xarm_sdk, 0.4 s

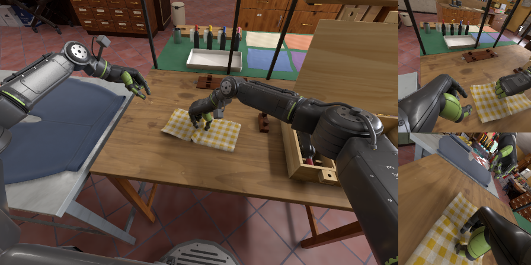R 556 79 16, -1 1 -100, 18 98 1, 18, tips 15 16 124, 16 55 126, 6 44 75, -10 40 66, -21 39 60. L 580 279 133, -25 -63 -73, -97 14 21, 8, tips 15 -30 124, 15 -63 125, 6 -43 74, -10 -40 66, -21 -39 59. Base. Head 8 50. Camera 99 13 529, 63 9 -77, 14 -99 0
right.set_servo_cartesian([555.6, 78.9, 15.6, 179.7, -0.5, 169.8])
right.set_gripper_position(162)
right.move_thumb(14.7, 16.0, 124.3)
right.move_index(16.1, 54.7, 126.1)
right.move_middle(6.5, 43.8, 74.6)
right.move_ring(-10.1, 39.9, 65.9)
right.move_little(-21.1, 39.4, 59.6)
left.set_servo_cartesian([579.6, 279.4, 133.4, 164.4, -40.3, -87.9])
left.set_gripper_position(73)
left.move_thumb(15.1, -30.2, 124.1)
left.move_index(15.3, -63.4, 125.2)
left.move_middle(6.5, -43.4, 73.9)
left.move_ring(-9.9, -40.4, 66.2)
left.move_little(-21.2, -39.3, 59.3)
base.move(0.0, 0.0, 0.0)
head.move(8.1, 50.0)

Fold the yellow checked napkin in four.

right.set_servo_cartesian([554.9, 76.7, 10.1, 180.2, -0.7, 169.8])
right.set_gripper_position(64)
right.move_thumb(15.7, 24.5, 123.7)
right.move_index(17.7, 45.8, 124.1)
right.move_middle(6.4, 43.0, 74.3)
right.move_ring(-10.2, 40.4, 64.9)
right.move_little(-20.9, 39.4, 58.6)
left.set_servo_cartesian([579.8, 279.3, 133.3, 164.4, -40.3, -87.9])
left.set_gripper_position(74)
left.move_thumb(15.8, -29.5, 123.9)
left.move_index(14.6, -63.2, 125.4)
left.move_middle(6.4, -43.6, 73.5)
left.move_ring(-10.0, -40.8, 65.6)
left.move_little(-20.7, -39.5, 59.3)
